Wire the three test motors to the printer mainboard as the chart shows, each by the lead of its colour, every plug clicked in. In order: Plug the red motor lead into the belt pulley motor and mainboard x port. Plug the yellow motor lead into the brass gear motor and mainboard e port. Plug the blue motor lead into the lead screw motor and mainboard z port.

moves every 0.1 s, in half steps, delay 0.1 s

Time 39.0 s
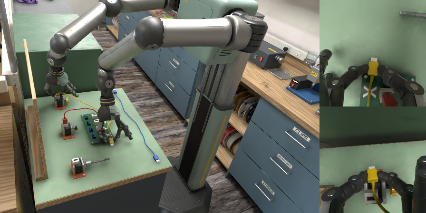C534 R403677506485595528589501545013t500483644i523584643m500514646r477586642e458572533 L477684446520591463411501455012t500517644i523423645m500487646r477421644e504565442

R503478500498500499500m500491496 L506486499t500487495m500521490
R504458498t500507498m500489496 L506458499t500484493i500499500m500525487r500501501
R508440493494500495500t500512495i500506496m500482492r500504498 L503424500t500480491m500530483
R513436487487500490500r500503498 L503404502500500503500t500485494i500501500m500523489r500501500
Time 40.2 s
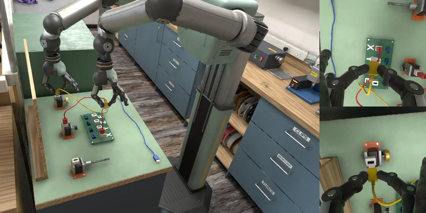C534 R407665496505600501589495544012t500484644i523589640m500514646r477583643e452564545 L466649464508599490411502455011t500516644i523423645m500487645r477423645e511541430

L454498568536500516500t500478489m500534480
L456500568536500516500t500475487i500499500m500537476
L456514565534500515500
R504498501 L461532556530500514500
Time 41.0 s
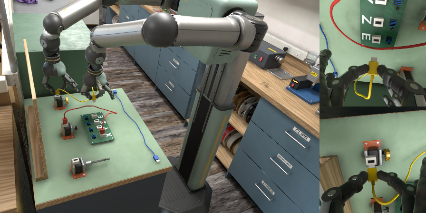C534 R407665495505600500589495545012t500484644i523589640m500514646r477582644e452564545 L451663485493597525411505455011t500516644i523422645m500487645r477423645e510558427

L502558501t500479490i500501500m500532481
L503544500t500485494i500503501m500525488r500502501
L503526500t500490496m500517492
Li500501501
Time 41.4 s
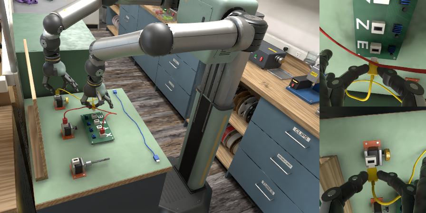C534 R407665496505600500589495545012t500484644i523589640m500514646r477582644e452564545 L451674485493597525411505455012t500516644i523424646m500487646r477424646e509565428

Li500499500r500499500
hold
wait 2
R508500496499500502500
R512502492498500506500
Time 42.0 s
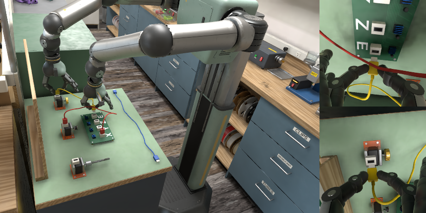C534 R407665495505600500589495545012t500484644i523589640m500514646r477582644e452564545 L451674485493597525411505455012t500517644i523424646m500487646r477423646e509565428

R513500490497502508500
R510500490498502506500
R507506495
R504512501
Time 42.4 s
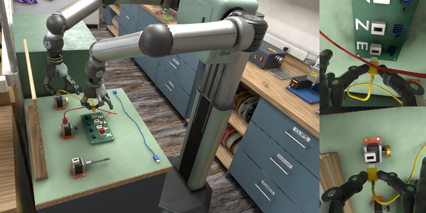C534 R409666493501600499590500544012t500484644i523589640m500514646r477582644e451564548 L451674485493597525411505455012t500517644i523424646m500487646r477423646e509565428

R503512502
R502506504
R500500510
R495496516
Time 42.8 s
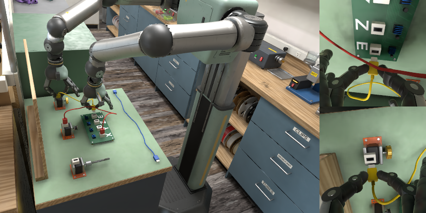C534 R409669494501600499590500544012t500484644i523589640m500514646r477582644e451565548 L451674485493597525411505455012t500517644i523424646m500487646r477423646e509565429

R495496516
R495496516
R500498510r500499500 L503498500
R502498504t500512495
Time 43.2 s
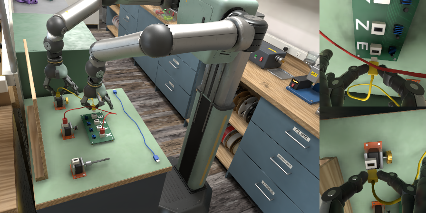C534 R407668497501600499590500544012t500484644i523589640m500514646r477582644e451565550 L451674485493597525411505455012t500517644i523424646m500487646r477423646e509565428

R505494497r500499500
R509490492r500498501
R508486493r500497501
R506486499r500497501
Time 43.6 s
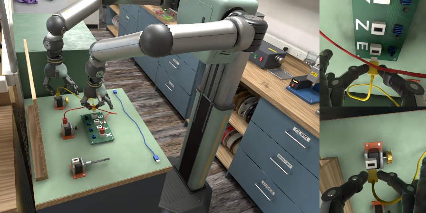C534 R408667496501600499590500544012t500484644i523589640m500514646r477580644e451564550 L451674485493597525411505455012t500517644i523424646m500487646r477423646e509565428

R504488501
R504490501
hold
hold
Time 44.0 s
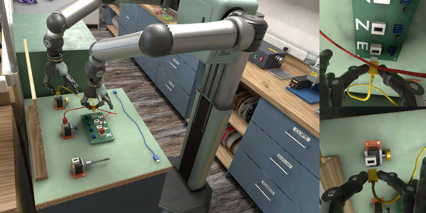C534 R408665496501600499590500544012t500484644i523589640m500514646r477578645e451563550 L451674485493597525411505455012t500517644i523424646m500487646r477423646e509565428

hold
R506502492
R510508485
R512510482
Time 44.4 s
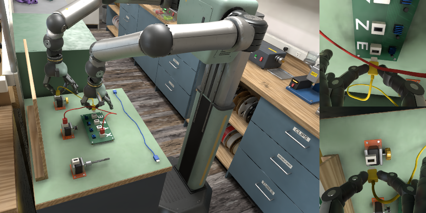C534 R408666494501600499590500544012t500484644i523589640m500514646r477578645e451564548 L451674485493597525411505455012t500517644i523424646m500487646r477423646e509565428

R511510486
R508510493
R503512500499498502500
R502510504
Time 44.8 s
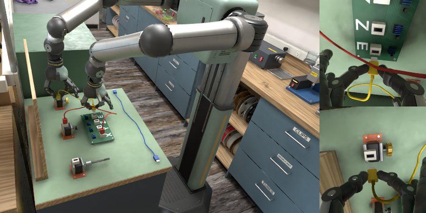C534 R409669492501600499590500545012t500484644i523589640m500514646r477578645e452565546 L451674485493597525411505455012t500517644i523424646m500487646r477423646e509565428

R501508506
R498502509
R497496513
R499492514
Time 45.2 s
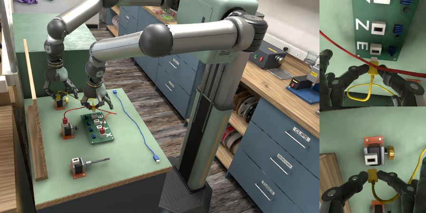C534 R408670494500600498589500545012t500484644i523589640m500514646r477578645e452566548 L451674485493597525411505455012t500517644i523424646m500487646r477423646e509565428

R499492514
R497494513
R497496510
R498496512
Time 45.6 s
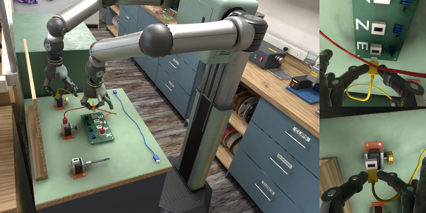C534 R407669496500600498589500545012t500484644i523589640m500514646r477578645e451565550 L451674485493597525411505455012t500517644i523424646m500487646r477423646e509565428

R498496512
hold
Rt500515494m500478490
R503494500t500517492m500474487
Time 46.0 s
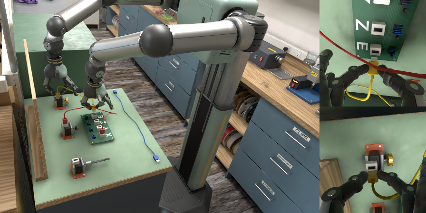C534 R407669497501600498589500545012t500484644i523589640m500514646r477578645e451565551 L451674485493597525411505455012t500517644i523424646m500487646r477423646e509565428

R505490497t500520491m500471485
R505486497t500522489m500468481
R506486499t500517493i500499501m500475488r500498501
R505488497t500511496m500483493
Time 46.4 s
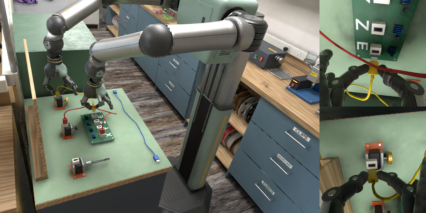C534 R407667496500600498589501545012t500484644i523589640m500514646r477578645e451564551 L451674485493597525411505455012t500517644i523424646m500487646r477423646e509565428

R509492492
R509494492m500482492r500501500
Rr500501500
hold
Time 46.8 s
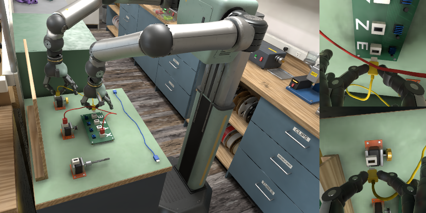C534 R408666495500600498589501545012t500484644i523588641m500514646r477577645e451563550 L451674485493597525411505455012t500517644i523424646m500487646r477423646e509565428

hold
R508500493
R512504484
R512508489
R507512498
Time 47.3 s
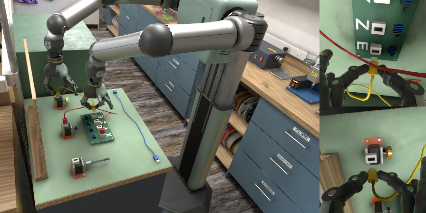C534 R409667493500600498589500545012t500484644i523588641m500514646r477577646e451564548 L451674485493597525411505455012t500517644i523424646m500487646r477423646e509565428

R502510504
R501508506
R497502510
R496500515
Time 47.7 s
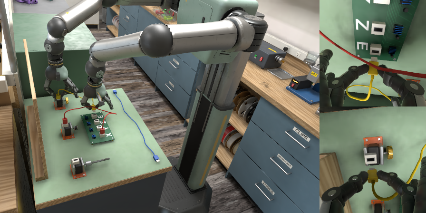C534 R409670494500600498589500545012t500484644i523588641m500514646r477577646e451566548 L451674485493597525411505455012t500517644i523424646m500487646r477423646e509565428

R496496515
R497496513
R497496513
R497498513
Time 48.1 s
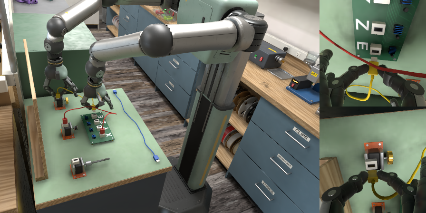C534 R407670496500600498589500545012t500484644i523588641m500514646r477577646e451565550 L451674485493597525411505455012t500517644i523424646m500487646r477423646e509565428

R496498515t500515494i500501499m500478490
R498498516t500518492m500474487r500500499
R498498512t500517493i500499500m500476488
R501498506t500513495i500497502m500480491r500499500
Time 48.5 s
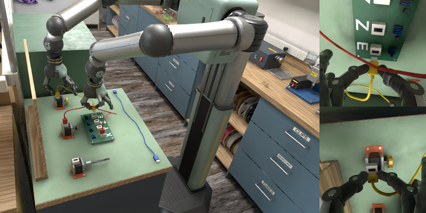C534 R406669499500600498589501545012t500484644i523588640m500514646r477577645e450565552 L451674485493597525411505455012t500517644i523424646m500487646r477423646e509565428

R506494499t500516493i500495503m500476488r500501500
R508490493t500519492m500472486 Lt500490496i500499499m500519491
R507488495t500518492i500498501m500474487r500500501
R504488498t500512495i500498501m500482492r500498501
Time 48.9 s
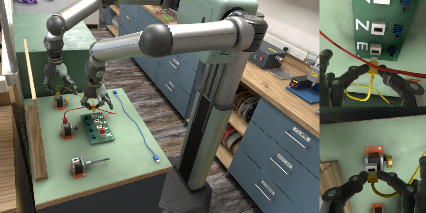C534 R407668498500600498589500545012t500484644i523584643m500514646r477578645e450565552 L451674485493597525411505455012t500517644i523423645m500487645r477423646e509565428

R508488493r500499500
R512490484
R511494486
hold
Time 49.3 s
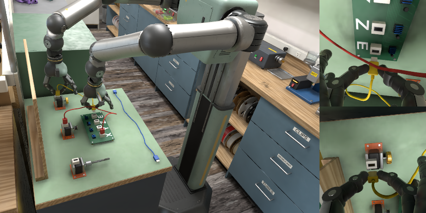C534 R408667496500600498589501545012t500484644i523582644m500514646r477576646e451564550 L451674485493597525411505455012t500517644i523423645m500487645r477423646e509565428

hold
hold
hold
Re502498488
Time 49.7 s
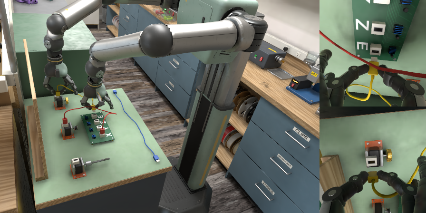C534 R408667496500600498589500545012t500484644i523582644m500514646r477577645e451564550 L451674485493597525411505455012t500517644i523423645m500487645r477423646e509565428

Re503490487
Re502486484
R504496498504500501500
R504496498510500503500
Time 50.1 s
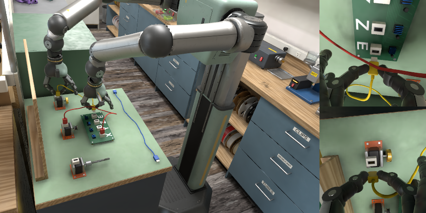C534 R408667496500600499589500545012t500484644i523582644m500514646r477577645e451561548 L451674485493597525411505455012t500517644i523423645m500487645r477423646e509565428

R504496498518502507500
R504496498524502509500
R507496495525500510500t500513495m500481492r500501500
R505494497530500511500t500512495
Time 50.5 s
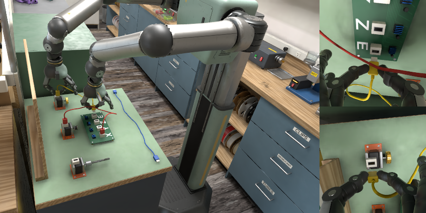C534 R408666495496599513590498544012t500484644i523582644m500514646r477577645e456562536 L451674485493597525411505455012t500517644i523423645m500487645r477423646e509565428

R506494499530500511500t500513495m500480491
R507496498525500510500t500514494m500478490
R507496501519500508500t500513495m500481491
R509494502515500507500t500515494m500476489
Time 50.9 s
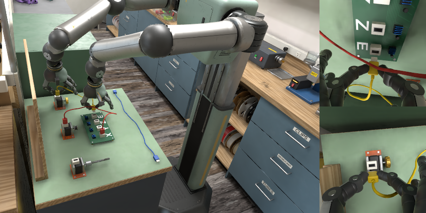C534 R407666495489594532590496544012t500484644i523582644m500514646r477578645e467570519 L451674485493597525411505455012t500517644i523423645m500487645r477423646e509565428

R509494505t500512495m500481492r500499500
R509496505503500502500
hold
hold
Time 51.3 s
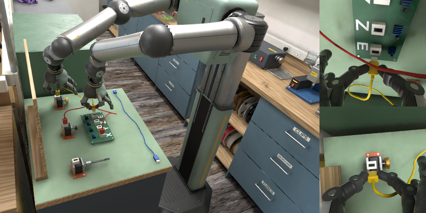C534 R408665494487592537590496543012t500484644i523582644m500514646r477577645e470573515 L451674485493597525411505455012t500517644i523423645m500487645r477423646e509565428

hold
R506498505
R505498507 L503498500502500501500
R500498513 L504498498503500502500
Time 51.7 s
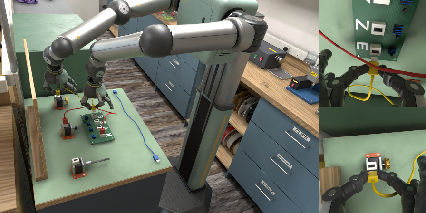C534 R408665494487592537590496543012t500484644i523582644m500514646r477577645e470573515 L451674485493596525411505455012t500517644i523423645m500487645r477423646e510565428

R495498519500502503500 L505500494506500505500
R495498522 L507502491511500506500
R499498517499500502500 L507502491512500507500
R503498510 L507500491511500509500t500488496m500517493
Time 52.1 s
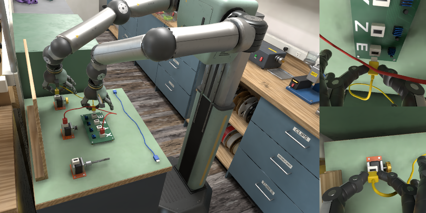C534 R406666497486592537590497542012t500484644i523582644m500514646r477577645e468572518 L452674483489595531411505455012t500517644i523423645m500487645r477423646e513567422

R505500507 L507500491509500507500
R508502503 L506500492508500506500
L504500495506500505500
R508500503 L503502500
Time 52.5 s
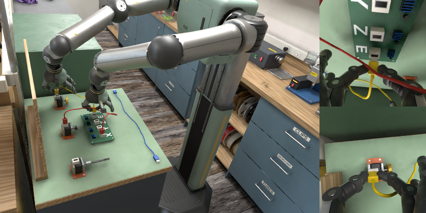C534 R406666498486592537590497543012t500484644i523582644m500514646r477577645e468572518 L453674482485592537410503456012t500517644i523423645m500487646r477423646e517569416

L500504503
L499506504
L501504506
L501504506
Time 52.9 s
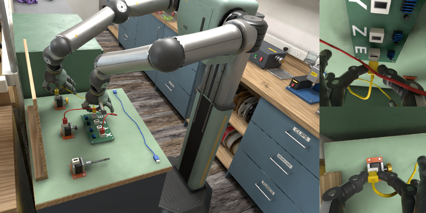C534 R406666497486592537590497543012t500484644i523582644m500514646r477577645e468573518 L452676482484591538410503456012t500517644i523423645m500487646r477423646e517570417

L501504506
L502504504
L502504501
L504504498501500498500t500487495m500519492
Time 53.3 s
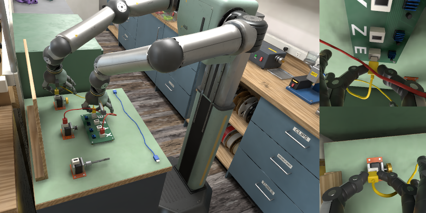C534 R406666497486592537590497543012t500484644i523582644m500514646r477577645e468573518 L452677483484591538410503456012t500517644i523423645m500487646r477423646e516570417

L508504493t500484493m500523489
L509504489500500497500t500482492m500527486
L510506487500500497500t500479490m500530483
L510506487t500477488m500534480
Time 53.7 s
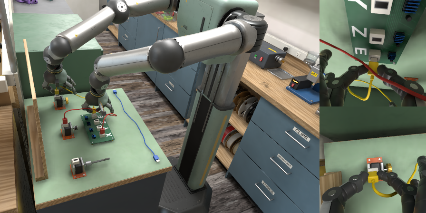C534 R406666498486592537590497543012t500484644i523582644m500514646r477577645e468573518 L452677481485591538410504456012t500516644i523423645m500487646r477423646e517571416

L510506487t500474487m500537477
hold
L508506493
Lt500475487
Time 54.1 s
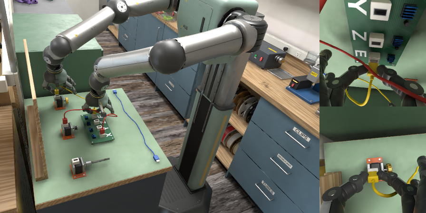C534 R406666498486592537590497543012t500484644i523582644m500514646r477577645e468573518 L453677480485591539410504456011t500515644i523423645m500487645r477423646e518571416

hold
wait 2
R508496506
hold
R506496505
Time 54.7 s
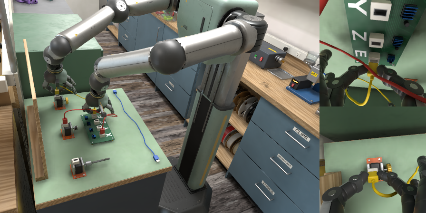C534 R406666498486592537590497543012t500484644i523582644m500514646r477577645e467572518 L453677480485591539410504456011t500516644i523423645m500487645r477423646e518571416

hold
hold
R508498503
R507498501
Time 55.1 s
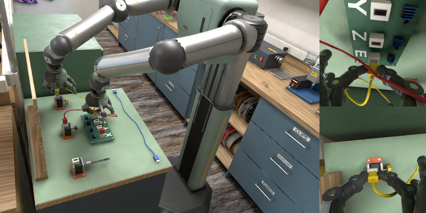C534 R406666498486592537590497543012t500484644i523582644m500514646r477577645e467572518 L453677480485591539410504456011t500515644i523423645m500487645r477423646e518571415

R507500501
R507502501
R508502503
R506502502
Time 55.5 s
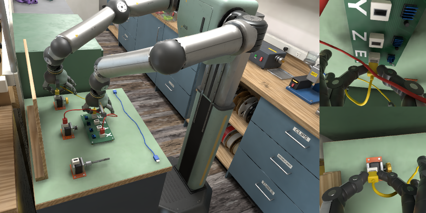C534 R406667497486592537590497543012t500484644i523582644m500514646r477577645e468573518 L453677480485591539410504456011t500515644i523423645m500487645r477423646e518571415

R506502502
R509504502498500499500
R505504509495500496500
R503504512488500493500t500513495m500479491r500501500e470492535
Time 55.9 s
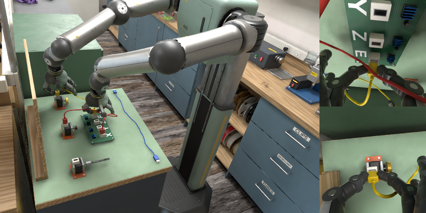C534 R406668497487593535590497543012t500484644i523582644m500514646r477577645e468573518 L453677480485591539410504456011t500516644i523423645m500487645r477423646e518571416

R502502514480500487500t500516493m500475488
R500502516474498484500t500519491m500472485
R500502516470498484500t500521490m500468482
R500500516470500484500t500523488m500465479
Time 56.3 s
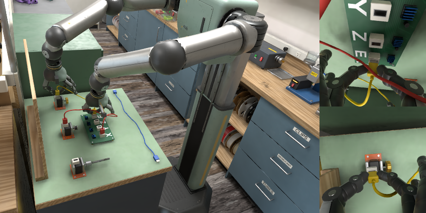C534 R406668499496598518590496544011t500485644i523582644m500514646r477578645e457567534 L453677480485591539410504456011t500515644i523423645m500487645r477423646e518571415

R503500510480500489500t500526486m500462476
hold
Rt500525487
hold
